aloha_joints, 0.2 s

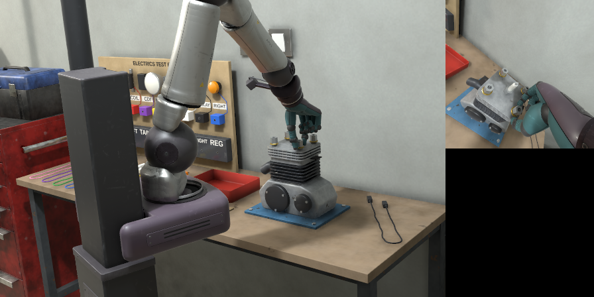R joints 38 18 53 119 -30 16 16, 492 102 1014, -2 -1 -100, 94 34 -2, 16, tips 15 26 125, 15 68 125, 7 44 73, -10 40 66, -22 39 60. Torso joints 696. Base. Camera -523 -1169 1451, 50 82 -26, 84 -54 -7
[0.660, 0.319, 0.920, 2.078, -0.531, 0.272, 0.272, 0.16, 0.015, 0.026, 0.125, 0.015, 0.068, 0.125, 0.007, 0.044, 0.073, -0.010, 0.040, 0.066, -0.022, 0.039, 0.060, 0.696, 0.000, 0.000, 0.000]

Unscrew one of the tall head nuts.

[0.235, 0.218, 0.548, 2.093, -0.877, 0.350, 1.013, 0.16, 0.015, 0.025, 0.125, 0.015, 0.068, 0.125, 0.007, 0.044, 0.073, -0.010, 0.040, 0.066, -0.021, 0.039, 0.060, 0.695, 0.000, 0.000, 0.000]
